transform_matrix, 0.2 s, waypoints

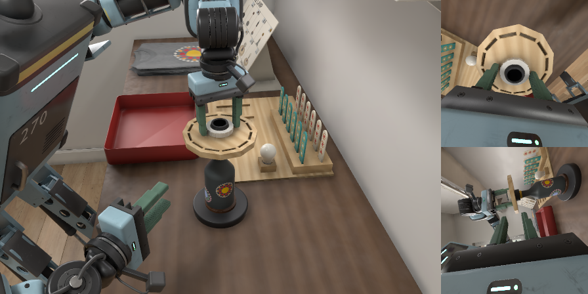R 434 -175 230, 28 96 -1, 0 -1 -100, 30. L 495 33 254, 1 0 -100, -82 -57 -1, 66. Base. Camera 633 -608 695, -16 78 -61, 98 20 -1
right matrix: 0.960 0.003 0.281 0.434 -0.281 -0.009 0.960 -0.175 0.005 -1.000 -0.008 0.230; gripper: 0.030
left matrix: 0.567 -0.824 0.015 0.495 -0.824 -0.567 -0.004 0.033 0.011 -0.010 -1.000 0.254; gripper: 0.066
base: 0.000 0.000 0.000

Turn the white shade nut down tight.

right matrix: 0.960 0.008 0.281 0.434 -0.281 -0.009 0.960 -0.175 0.010 -1.000 -0.007 0.229
left matrix: 0.997 -0.075 0.016 0.496 -0.075 -0.997 -0.002 0.034 0.016 0.001 -1.000 0.254
